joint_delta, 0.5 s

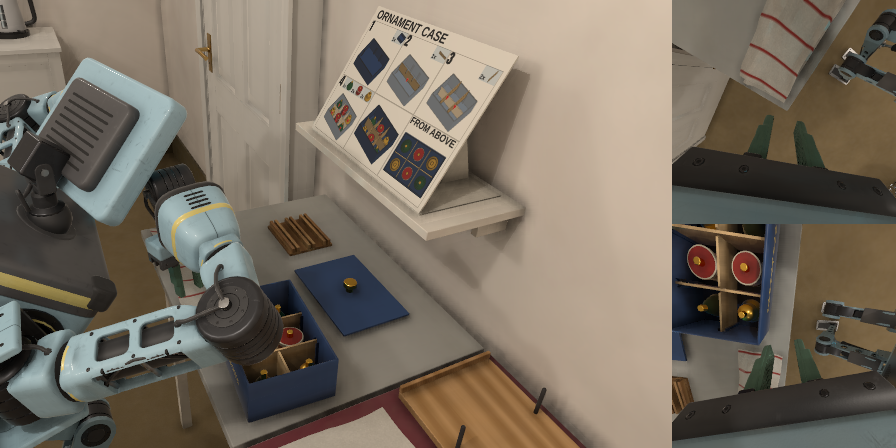R joints 149 28 -77 122 -65 101 -11, 375 -88 933, 7 -4 -100, -94 -33 -5, 30. L joints 26 103 39 127 117 -99 -25, 374 370 929, 6 -5 -100, -94 -34 -4, 30. Torso joints 229. Base. Camera 210 -924 1587, 42 74 -52, 89 -46 7

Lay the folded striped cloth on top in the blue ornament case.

R500501500501500500500500 L500501501501501500501500 B479577499
